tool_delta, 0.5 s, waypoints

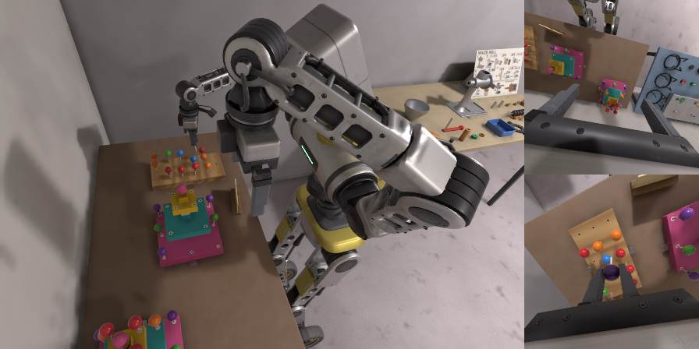R -201 769 925, 5 100 -2, 11 -3 -99, 26. L 7 356 337, 0 100 0, 30 0 -96, 110. Base. Camera 962, 6 71 70, 100 -9 0

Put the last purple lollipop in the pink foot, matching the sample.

R585684509501498534497 L500500500 B500500500
